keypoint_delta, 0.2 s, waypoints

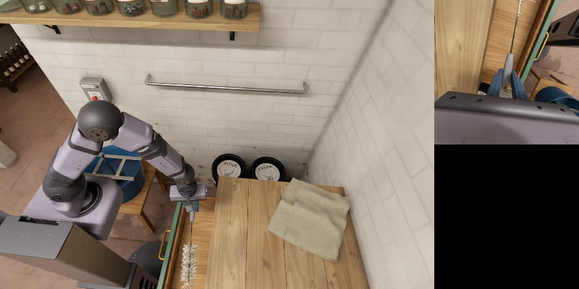R -117 897 385, 0 100 0, -100 0 -4, 23. Camera 1829, -1 78 63, 100 2 0

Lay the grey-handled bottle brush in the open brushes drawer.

R494502506477501496523501504
